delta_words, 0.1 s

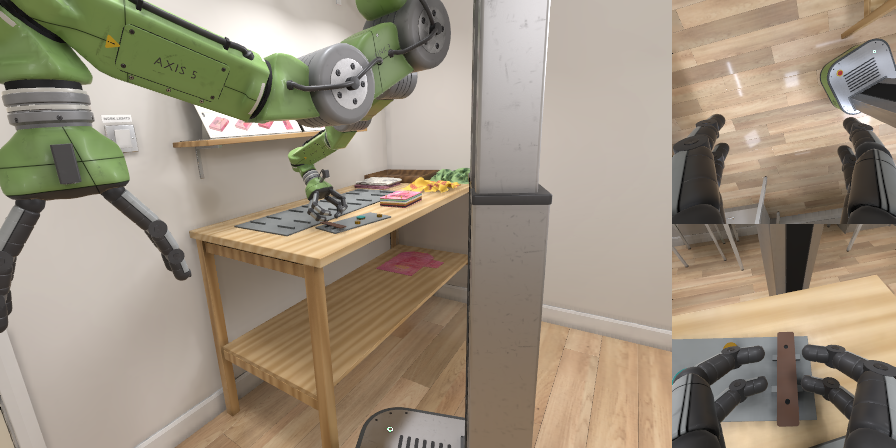R -28 281 1170, 42 74 -53, -78 0 -62, 36, tips 18 -26 131, 18 26 131, -18 26 131, -18 -26 131. L -243 129 327, 0 100 0, 80 0 61, 126, tips 18 74 147, 18 -74 147, -18 -74 147, -18 74 147. Base. Camera 324, -2 25 97, 100 7 0

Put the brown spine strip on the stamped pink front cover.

R right 3 down 5 near 6 tipaway 0t500500500i500500500m500500500r500500500 L right 0 B500500500
